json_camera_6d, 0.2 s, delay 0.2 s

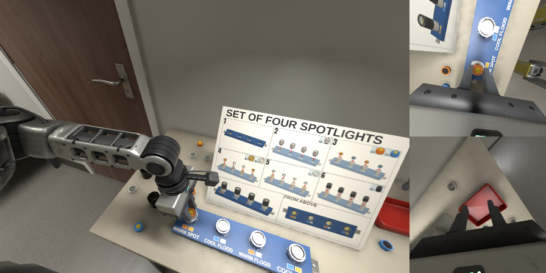R 587 152 448, 0 74 68, 67 50 -55, 44. L -40 197 439, 20 77 60, -32 63 -70, 23. Base. Camera 507, 0 -74 -67
{"right": {"position": [0.587, 0.152, 0.448], "rotation": [0.743, -0.451, 0.495, 0.670, 0.502, -0.547], "gripper": 0.044}, "left": {"position": [-0.040, 0.197, 0.439], "rotation": [0.925, 0.052, -0.376, -0.322, 0.632, -0.704], "gripper": 0.023}, "base": [0.000, 0.000, 0.000]}

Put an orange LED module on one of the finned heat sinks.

{"right": {"position": [0.587, 0.152, 0.448], "rotation": [0.743, -0.451, 0.495, 0.670, 0.502, -0.547], "gripper": 0.044}, "left": {"position": [-0.040, 0.197, 0.440], "rotation": [0.926, 0.055, -0.373, -0.322, 0.631, -0.706], "gripper": 0.038}, "base": [0.000, 0.000, 0.000]}
